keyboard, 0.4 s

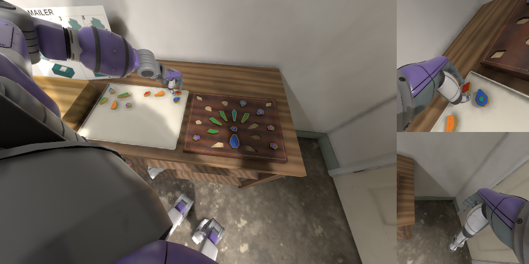R 477 176 -31, 0 100 0, 73 -1 68, 96, tips 15 -12 123, 21 106 124, 4 106 125, -13 107 122. L -106 487 497, 0 100 0, -61 0 -79, 17, tips 15 -25 124, 15 -69 126, 6 -43 74, -10 -40 66. Base. Head 37 62. Camera 517, 0 88 47, 100 0 0

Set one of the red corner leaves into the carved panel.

L> a4 f3 s6 x1
